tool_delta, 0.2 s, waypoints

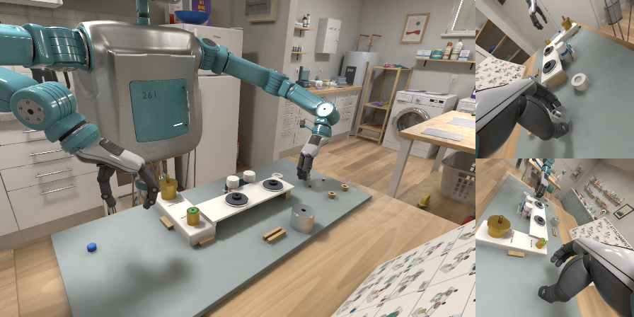R -205 294 452, 1 100 0, 100 -1 9, 54, tips 15 12 124, 23 82 125, 7 82 125. L 252 384 804, -1 100 -2, 53 2 85, 33, tips 16 -22 124, 24 -70 125, 6 -70 126. Base. Camera 436, 2 39 92, 100 -5 0

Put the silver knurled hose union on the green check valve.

R500500500500500500501t500500500i501500500m500500500 L510469474501500487485t501490498i499506499m500506499 B500500500
